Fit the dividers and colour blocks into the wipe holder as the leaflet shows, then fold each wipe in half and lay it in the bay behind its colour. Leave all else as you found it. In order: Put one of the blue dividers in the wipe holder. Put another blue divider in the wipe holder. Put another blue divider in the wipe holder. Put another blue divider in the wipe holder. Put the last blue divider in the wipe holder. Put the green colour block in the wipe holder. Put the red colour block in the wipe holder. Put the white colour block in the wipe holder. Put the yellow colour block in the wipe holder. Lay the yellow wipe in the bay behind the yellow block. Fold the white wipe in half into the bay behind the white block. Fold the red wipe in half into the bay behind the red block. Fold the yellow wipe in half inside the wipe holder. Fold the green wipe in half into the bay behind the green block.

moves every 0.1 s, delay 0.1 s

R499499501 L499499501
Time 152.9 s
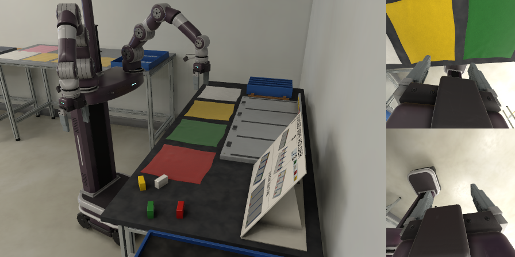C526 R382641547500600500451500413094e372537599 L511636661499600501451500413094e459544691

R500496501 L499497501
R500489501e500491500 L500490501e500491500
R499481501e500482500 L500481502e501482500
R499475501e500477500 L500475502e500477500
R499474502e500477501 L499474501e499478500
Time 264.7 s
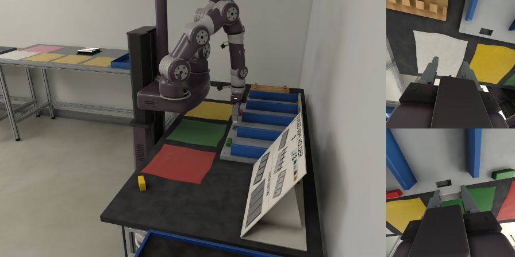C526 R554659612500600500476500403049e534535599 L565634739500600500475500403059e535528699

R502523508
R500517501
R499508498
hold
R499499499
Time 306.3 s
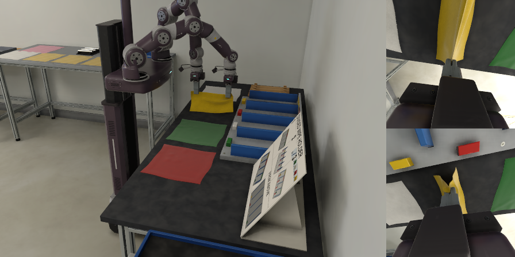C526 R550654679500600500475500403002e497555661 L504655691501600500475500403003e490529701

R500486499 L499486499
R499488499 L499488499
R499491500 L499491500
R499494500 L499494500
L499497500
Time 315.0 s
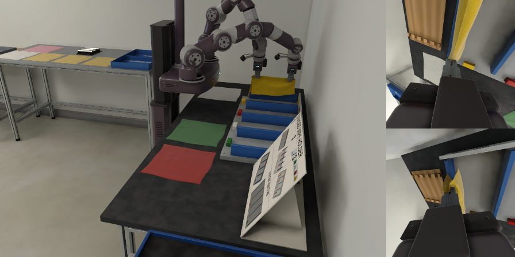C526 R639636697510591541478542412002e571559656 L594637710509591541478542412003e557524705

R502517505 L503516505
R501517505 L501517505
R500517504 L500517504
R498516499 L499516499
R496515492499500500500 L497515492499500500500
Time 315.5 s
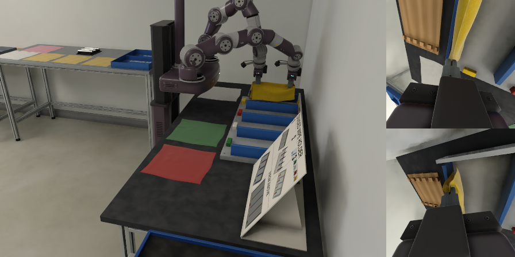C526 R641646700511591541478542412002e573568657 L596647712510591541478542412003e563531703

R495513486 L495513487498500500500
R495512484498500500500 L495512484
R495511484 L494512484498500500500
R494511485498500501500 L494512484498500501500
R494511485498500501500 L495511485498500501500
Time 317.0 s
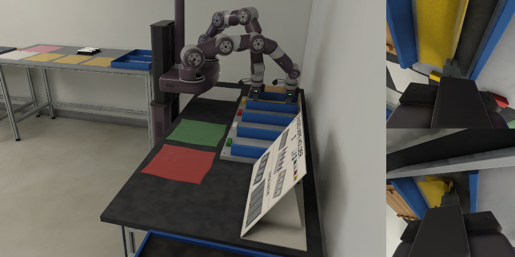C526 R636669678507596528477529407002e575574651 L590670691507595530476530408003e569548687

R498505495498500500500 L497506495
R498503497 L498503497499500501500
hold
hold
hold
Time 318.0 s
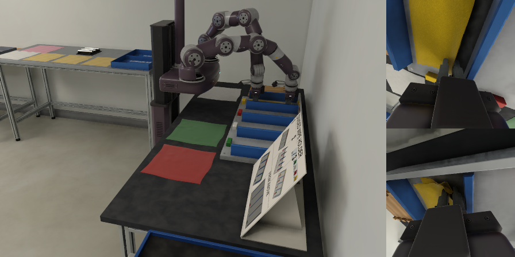C526 R635671677507596527477528407014e576575651 L590671690506596527476528407015e570549687

R499491499 L498491499
R498487497 L498488497
R497484496500500500504 L498485496500500499504
R497479494 L497480494
R497475493500500500503 L497475493500500500506
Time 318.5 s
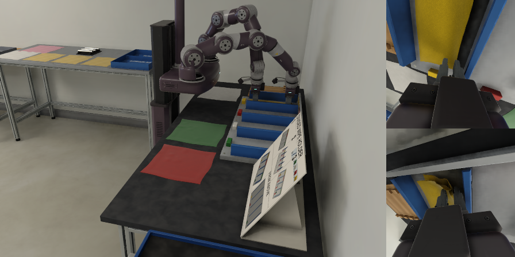C526 R635665676507596527476528407018e575570650 L590665688507596527476528407019e568545688

R497471492 L496471492
R497468492500500500504 L496468492500500501504
R497470492 L496471493
R496476493500500501500 L497476494
R498487496 L498487496
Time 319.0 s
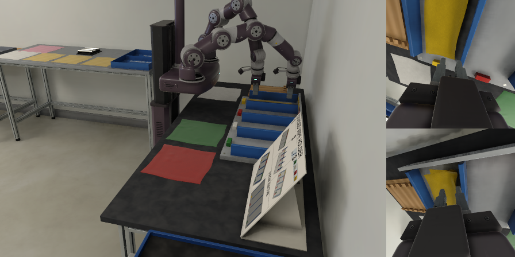C526 R634650672508596527476528407026e571559647 L588650684507596526476527407026e561534691

R499495499 L499495499
hold
hold
hold
hold
hold
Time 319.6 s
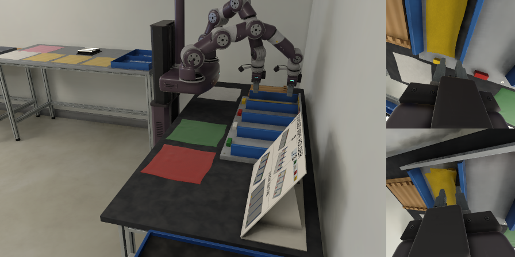C526 R633648671507596527476528407026e571557646 L588648684507596527476527407026e559532692

R499499501 L499500500
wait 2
L499499500
hold
R499501503500500499494 L499499503499500500503
R501506508500500498500 L498498509498500500500
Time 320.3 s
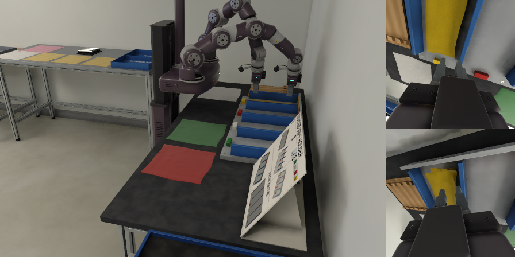C526 R634648671507596527476528407026e571557647 L588648684507596526476527407026e559532691

R503513514500500497489 L496496517497500500503
R504520520501500496500 L495495525495500501500
R504525521501500495493 L494495529494500502504
R504528519501500496500 L494495529493500502500
R503528514501500497500 L494495527494500502503
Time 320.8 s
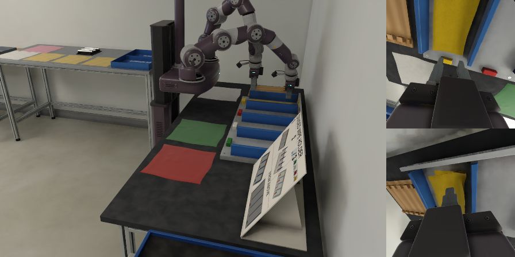C526 R635658680512595528478530407000e572562651 L586647695505598518475518405036e558528700

R502527509 L494495525495500501500
R501523505 L495496520496500501500
R500518502 L496497515497500501500
R499511501 L498497509
hold
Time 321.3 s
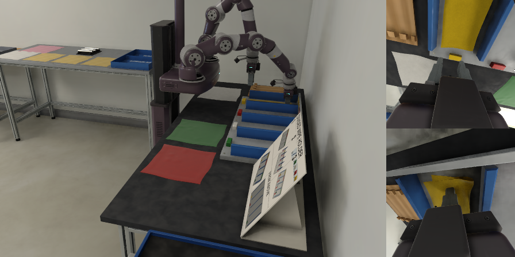C526 R637670684514595528479531407000e574573654 L584645706503600508475509404039e557523711

L498499500
hold
hold
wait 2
R499500499
hold
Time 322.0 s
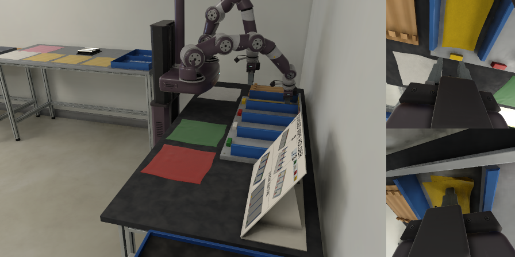C526 R637671684514595529479531407000e575574654 L584645706503600509475509404039e557523712

R499500500
R499500500
R499501500
hold
R499500498
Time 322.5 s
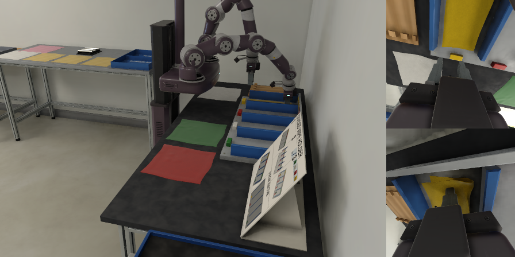C526 R637672684514595528479531407000e575575654 L584645706503600509475509404039e557523712

R498500496
R497500495
R497500495
R497501495
R497501496
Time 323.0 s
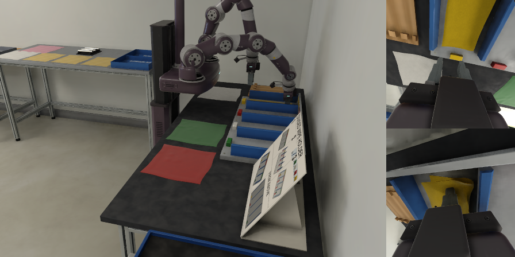C526 R636672682514595529479531407000e575574653 L584645706503600509475509404039e557523712

R497500496
R498500495
R498500495
R498500496
R498500497
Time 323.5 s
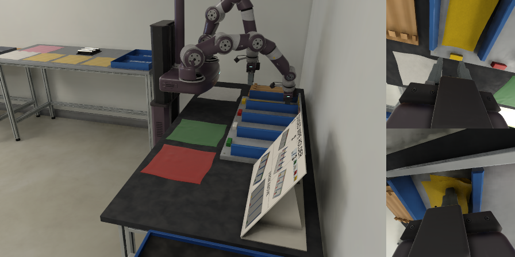C526 R636672680514595529479531407000e575573652 L584645706503600509475509404039e557523712

R498500497
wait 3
R499500500
R499500501
R500501502
R500500504
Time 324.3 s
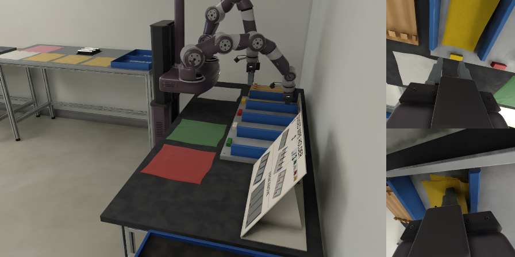C526 R635672680514595529479531407000e575573651 L584645706503600509475509404039e557523712

R500500505
R501500505
R501500505
R501500505
R500500505
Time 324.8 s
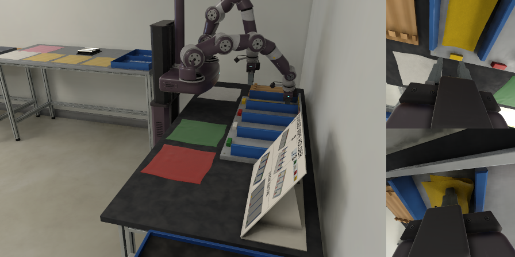C526 R636672682514595528479531407000e575574653 L584645706503600509475509404039e557523712

R499500505
R499500504
hold
R500500501
hold
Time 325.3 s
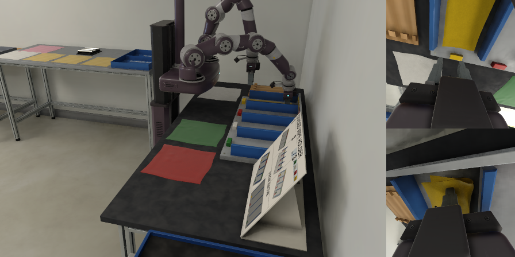C526 R636672683514595528479531407000e575575654 L584645706503600509475509404039e557523712

hold
R499491500500500500510 L497500497498500501503
R499481499500500500509 L494502494497500501505
R498470498 L491503490495500501500
R495464497499500500512 L488505485494500502500
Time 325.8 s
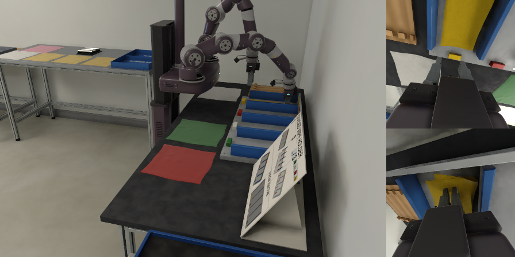C526 R637668684514595528479531407008e574572654 L583645705502600507475507403044e557523711

R489466496495501502500 L488507483495500502500
R482474494491501505515 L489510483
R477486493489500507500 L490512484
R475496493488500507509 L491512483499500500500
R476500493488501507500 L492511485
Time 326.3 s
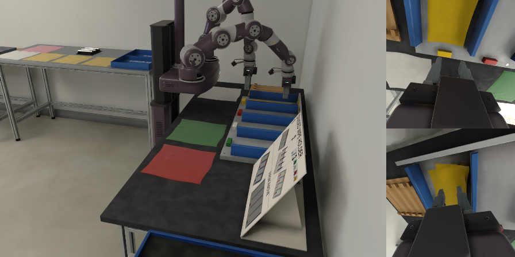C526 R630654681509598518476520405031e570558655 L578650697500600501475501403044e559526706

R478501494489501506504 L493509487
R483501495491501504500 L494507489
R487500496494500503500 L495504492
R493499498497500502500 L497502496
hold
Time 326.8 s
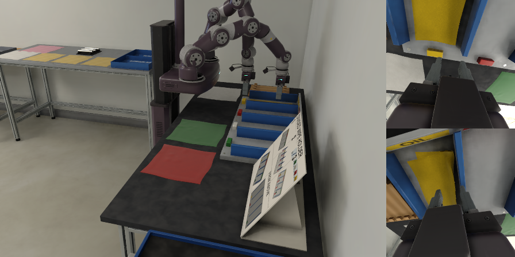C526 R620655678501600501474501403044e567556659 L575655691500600500475500403044e561529700

hold
hold
hold
B496504500
B489510500
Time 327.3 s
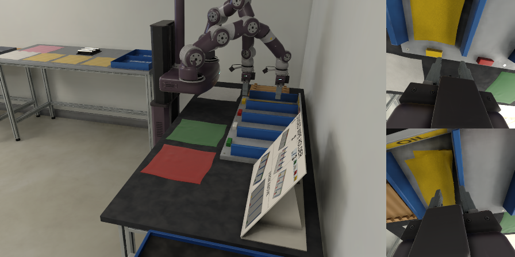C526 R620655678500600500474500403044e567556659 L575655690500600500475500403044e561530700

B481517499
B473524499
R497499503499500500500 B466530499
B460535499
B456539499
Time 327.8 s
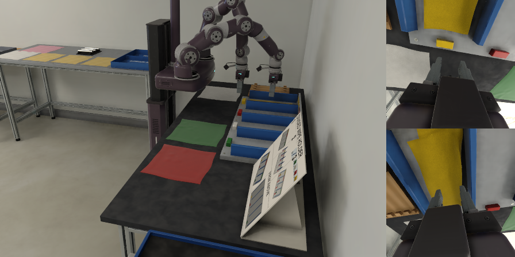C526 R611655690500600500474500403044e558556672 L566655702500600500475500403044e552529712

B452543498
B449545498
B448546499
B449545499
B452543498
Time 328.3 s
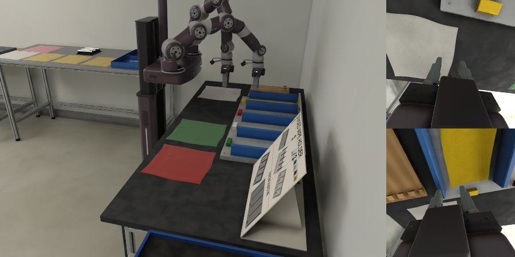C526 R592655718500600500473500404044e539556700 L547655731500600500474500403044e533530740

B455541498
R500499498 B458537499
B464532499
B470526499
B478520500
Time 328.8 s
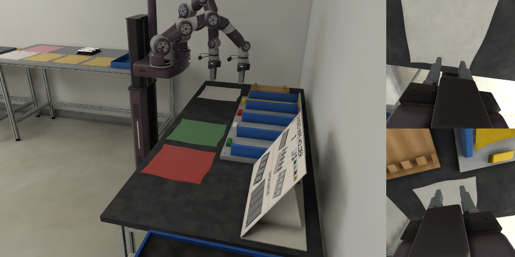C526 R574655744500600499473500404044e522556725 L529655757500600500474500404044e516530766

B486513500
B494506500
hold
hold
hold
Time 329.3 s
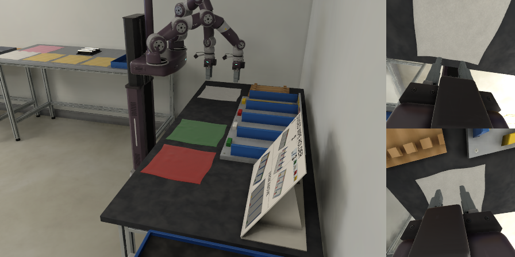C526 R570655751500600500473500404044e517556733 L525655764500600500474500404044e511530773

hold
hold
hold
hold
hold
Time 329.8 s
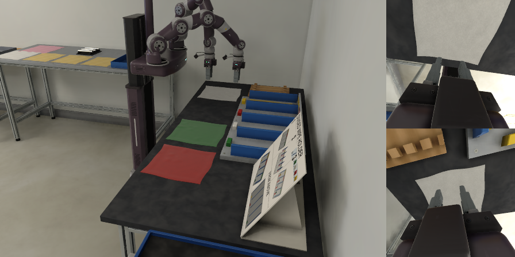C526 R570655751500600500473500404044e517556733 L525655764500600500474500404044e511530774

R499505500 L498505500
R498512501 L498512500
R497520501 L498520500
R497525500500499500500 L497526500
R498527500 L497528500
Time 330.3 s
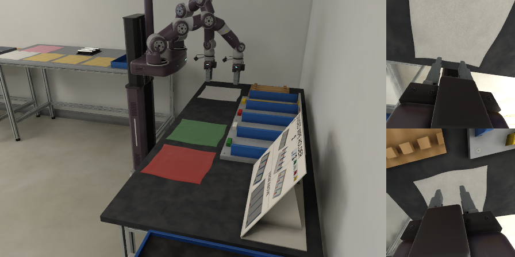C526 R569660751500600500473500404044e518560734 L524660764499600500474500404044e514534771

R497527501 L497527500500499499500
R497524501 L497525501
R497521501 L497522501
R498516501501499499500 L497516500
R498512500 L498511500
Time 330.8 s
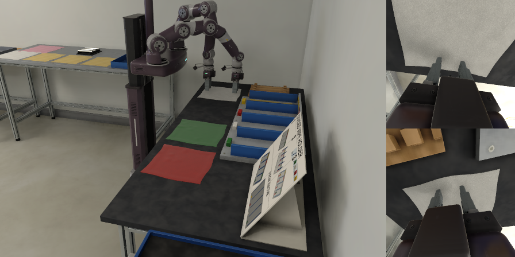C526 R569674751500600500474500404044e520569735 L523675764500600500474500403044e521547765

R499505500 L499505500
R499501500500500500500
L499499500
hold
hold
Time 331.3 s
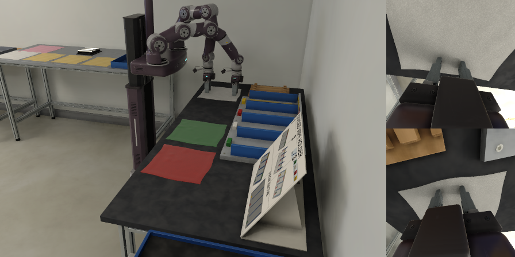C526 R568678751500600500475500403044e521572735 L523678764500600500475500403044e522550764

R499500500 L499500500
R499501500 L499501500
R499502500 L499502500
R499502499500500500490 L499502499500500500493
R499503499500500500490
R499503500500500500496
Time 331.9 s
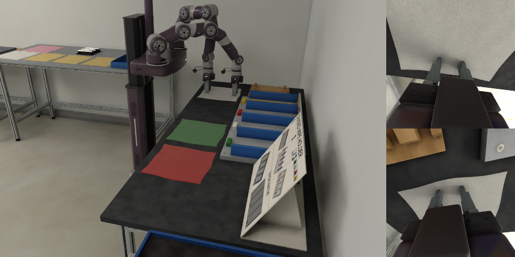C526 R568678751500600500475500403040e521572735 L523678764500600500475500403037e523551764

R499502500
R499502500500500500493 L499501500500500500491
hold
hold
hold
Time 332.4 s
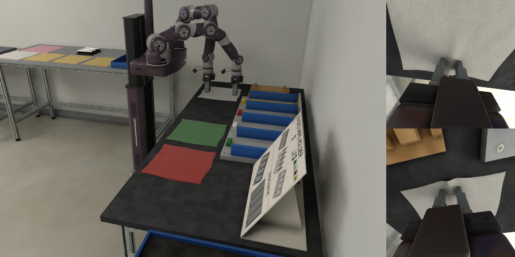C526 R568678752501600500475500403029e521572735 L523678764500600500475500403029e523551764

R498502499500500501492 L499501500500500500493
hold
R498502499500500500493 L499501500500500500492
hold
R498502500500500500492 L499502500500500500492
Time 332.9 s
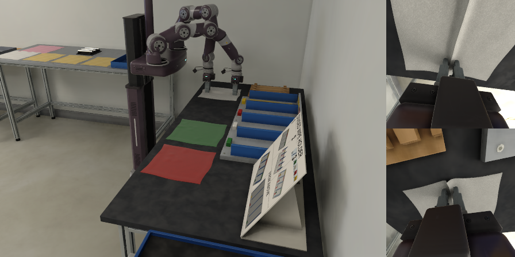C526 R568678751500600500475500403016e521572735 L523678764500600500474500403015e523551764

R498502500500500501492 L499501500500500499492
R499502500500500501495 L499501500500500499495
hold
hold
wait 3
R499497500 L499496500
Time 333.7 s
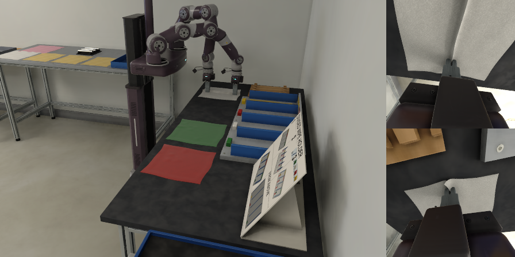C526 R568678751500600500475500403002e521573735 L523678764501600500474500403003e522551764

R499490500 L499490501
R499481500 L499482500
R498476500 L498476500500500501500
R498474500 L498474500
R499473500 L499474500
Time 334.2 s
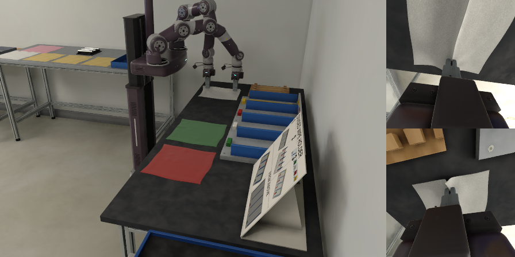C526 R568670751500600500475500403002e520567735 L523670764500600500474500403003e519544766

R499473499500501500500 L500474500
R499474499 L499474500
R499474500 L499474500
R500474501 L499474501
R502474503502500499500 L502475502502500500500
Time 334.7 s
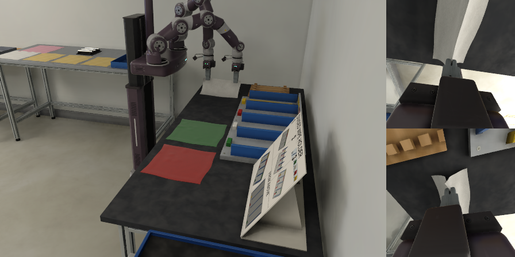C526 R568656752500600500474500403002e517557733 L523656764500600500474500403003e511532773

R504475505504500499500 L504476505504500499500
R508477507505500499500 L508477508506500499500
R511478510507500498500 L511478510507500498500
R512480512508500498500 L512480512509499498500
R513480513509500497500 L512481513509499497500
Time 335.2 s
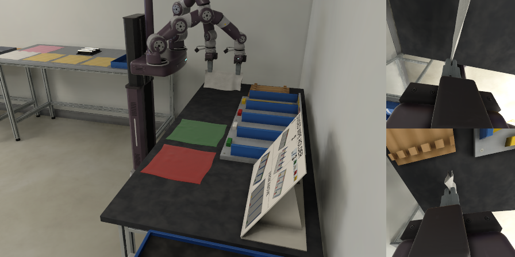C526 R572644756503600509474510404002e514551732 L527644768502600508474509404003e504523779

R513482513509500497500 L513482513509500497500
R513484513509500497500 L513484514510500497500
R513488514509500497500 L514488514510500497500
R514490514509500497500 L514491514510500497500
R515492514509500497500 L514492514509500497500
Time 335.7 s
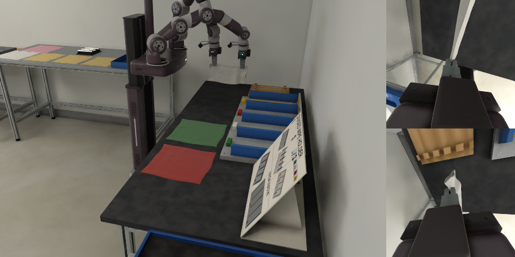C526 R580636763507597525475526407002e515551730 L534636776506597524476525406003e501520782

R515493514509500497500 L514493514509500497500
R513494513508500497500 L513494513509500498500
R511494511507500498500 L511495511508500498500
R508495509506500498500 L508496508506500498500
R505496506505500498500 L505497506504500498500
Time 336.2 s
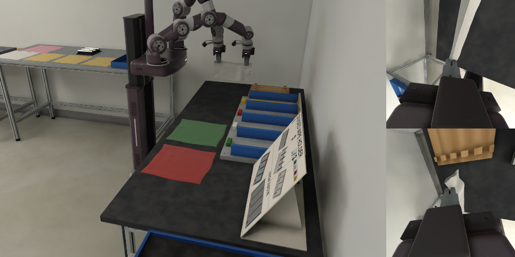C526 R587633770510592538476539411002e518556730 L542633783510592538477539411003e503522781

R502497503 L502498503502500499500
hold
hold
hold
hold
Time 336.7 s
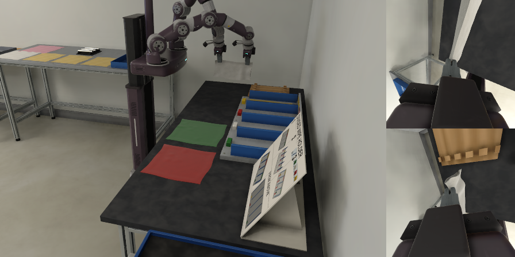C526 R588632772511591541477543413002e519557730 L543632784510591540477542412003e504522781

B501497500
B504491500
B507485500
L499499497501500500500 B510479500
B512473500
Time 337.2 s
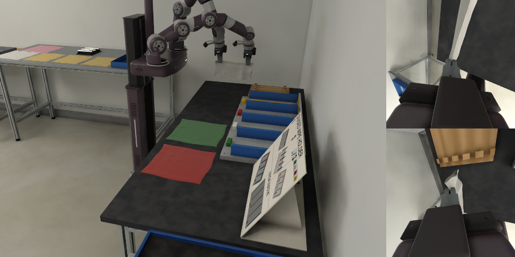C526 R589632767511591541477542412002e519557726 L544632780510591540477542412003e505522777

B515467500
B518461499
B520456499
B522452500
B524447500
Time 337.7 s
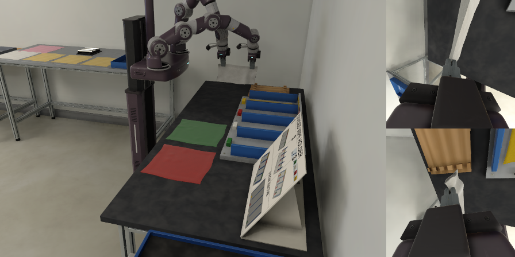C526 R593632745511591541477542412002e523557706 L547632758510591541477542412003e508522757

B526443499
B527440499
B528438500
B529436500
B530435499
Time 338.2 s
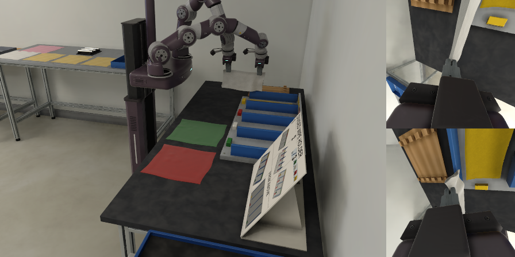C526 R598632710511591541477543413002e528558672 L553632723510591541477542412003e514522724

B530433499
B530433499
B531433500
B530435500
B529436499
